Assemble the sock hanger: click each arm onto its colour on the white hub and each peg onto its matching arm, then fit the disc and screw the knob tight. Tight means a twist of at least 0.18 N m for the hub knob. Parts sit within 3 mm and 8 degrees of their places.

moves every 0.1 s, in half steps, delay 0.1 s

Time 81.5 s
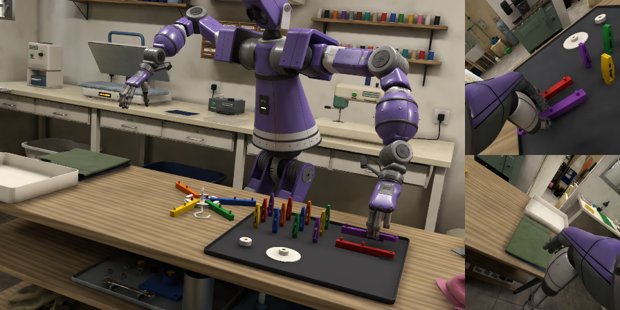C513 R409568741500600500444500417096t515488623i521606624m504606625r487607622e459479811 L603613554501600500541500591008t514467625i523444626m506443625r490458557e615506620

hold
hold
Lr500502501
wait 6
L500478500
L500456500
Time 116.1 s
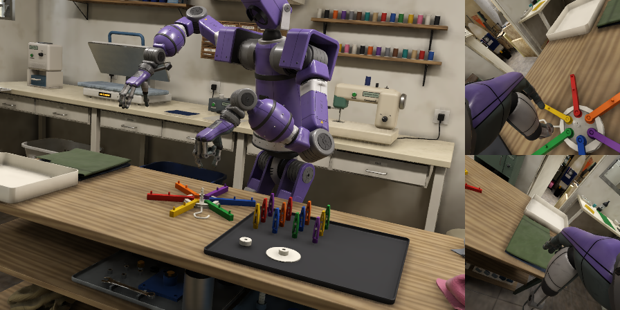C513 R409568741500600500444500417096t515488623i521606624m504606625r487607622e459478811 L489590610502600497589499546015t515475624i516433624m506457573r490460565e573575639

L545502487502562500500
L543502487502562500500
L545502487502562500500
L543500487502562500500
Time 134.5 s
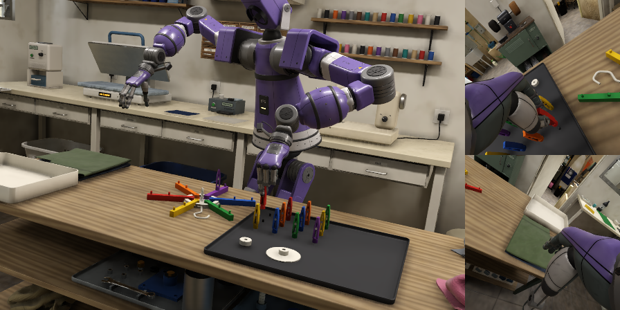C513 R409568741500600500444500417096t515488623i521606624m504606625r487607622e459478810 L530598585500600500537500593000t514464623i516443625m507456563r490462559e609520616

L414472538498480500500
L403486542498476502500
L396496549500474502500
L396500549498474500500
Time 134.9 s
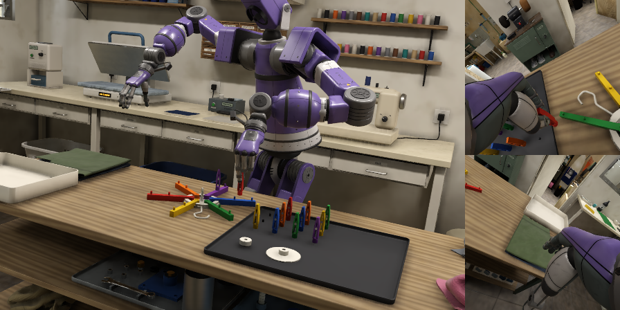C513 R409568741500600500444500417096t515488623i521606624m504606625r487607622e459478810 L511593593498600500521501598000t514463623i516443625m507456563r490462559e596537614

L397500547498476500500
L397500547498476502500e366554522
L397500547498474502500e365538528
L400500548498476500500e370526536
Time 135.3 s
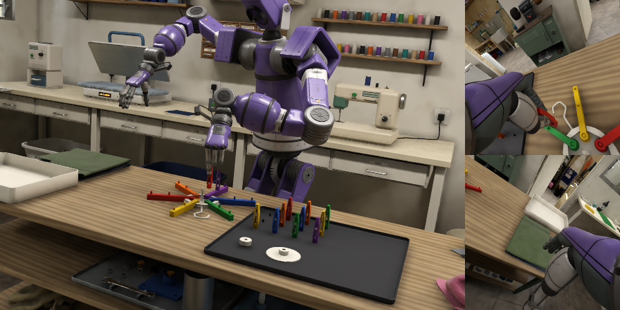C513 R409568741500600500444500417096t515488623i521606624m504606625r487607622e459478810 L489593603498600498503502600000t514463623i516443625m507456563r490462559e568555618

L398500549498476500500e373516545
L405502545498476502500e382506547
L421512537498480502500
L436522530498486502500
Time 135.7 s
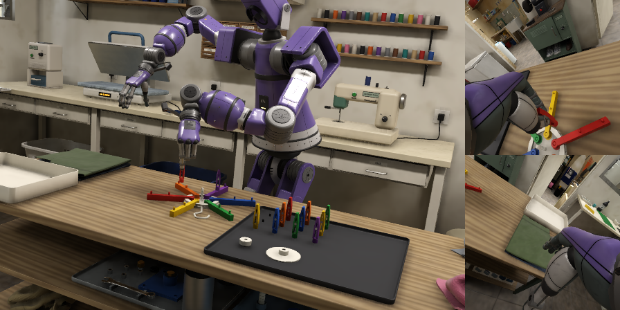C513 R409568741500600500444500417096t515488623i521606624m504606625r487607622e459478810 L468594613499600497485503599000t514463623i516443625m507456563r490462559e541558627

L460534518498492502500
L485540507
L498528502
hold
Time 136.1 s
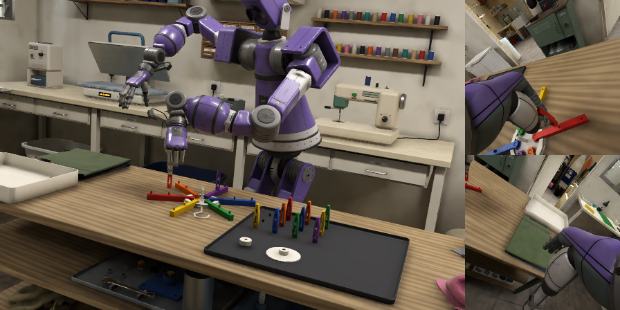C513 R409568741500600500444500417096t515488623i521606624m504606625r487607622e459478810 L461601616499600496479504598000t514463623i516443625m507456563r490462559e531560634

L500502500
hold
L500502500500498500500
L502506500502498500500
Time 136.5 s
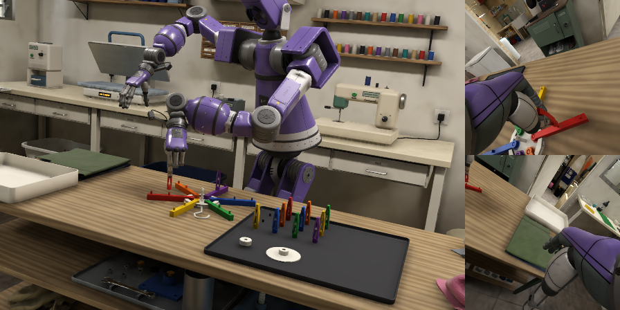C513 R409568741500600500444500417096t515488623i521606624m504606625r487607622e459478810 L461601616498600496480504598000t514463623i516443625m507456563r490462559e531560634

L502512500502498500500
L502512500
L500510500
L500510500
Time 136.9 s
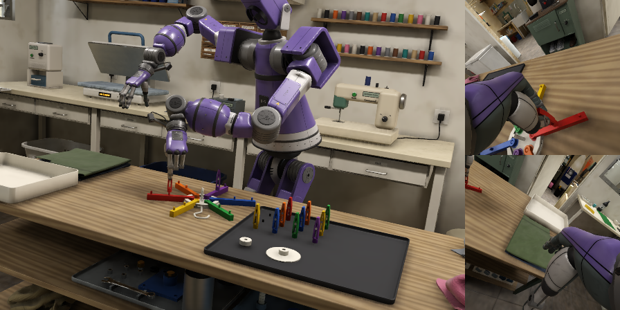C513 R409568741500600500444500417096t515488623i521606624m504606625r487607622e459478810 L461603616498600497478503598000t514463623i516443625m507456563r490462559e531561635

L500510500
hold
hold
hold
L500510500
